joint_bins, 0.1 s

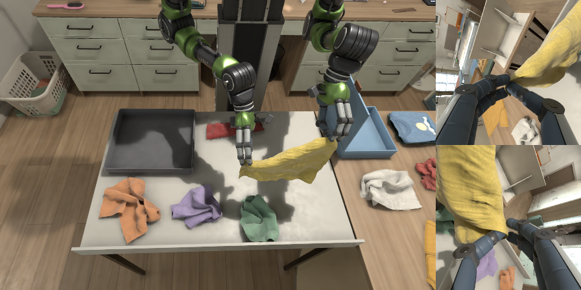R joints -34 -20 119 -4 -68 49, 467 -60 244, 92 -2 -40, 37 -37 85, 0, tips 0 -11 147, 12 5 148, -12 3 147. L joints -9 -19 140 9 -101 26, 458 160 342, 84 0 -55, -51 -34 -79, 0, tips 0 6 143, 12 -6 144, -12 -6 145. Torso joints 801. Base. Camera 828 -177 868, -55 5 -83, 4 100 3

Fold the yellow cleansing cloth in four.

125 129 118 126 146 137 1 128 128 128 128 128 128 128 128 128 126 130 129 131 127 135 0 128 128 128 128 128 128 128 128 128 128 128 128 128
